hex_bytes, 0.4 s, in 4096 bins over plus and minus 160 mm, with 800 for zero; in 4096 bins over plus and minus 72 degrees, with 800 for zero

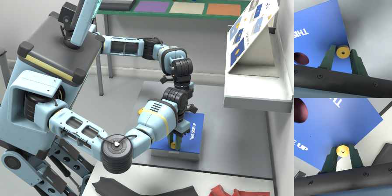R 81 951 1167, 0 100 0, 70 0 -72, 27. L 126 948 1394, 1 100 -2, 64 1 77, 35. Base. Camera 1041, -1 53 85, 100 2 0

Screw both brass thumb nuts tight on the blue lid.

800800800800800800CE4800800800800800800C63800800800
